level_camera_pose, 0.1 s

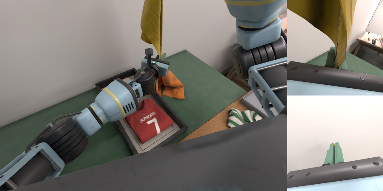R 40 -29 482, -54 12 83, 84 1 55, 2. L 88 373 530, 40 7 91, 92 0 -40, 6. Base. Head -15 52. Camera 1398, 0 79 61, 100 0 0
R510493370446512583584501555002 L522593382540507591592500460006 B500500500 E500500

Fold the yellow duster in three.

R510491370446511583584501555000 L522593382540507591592500460005
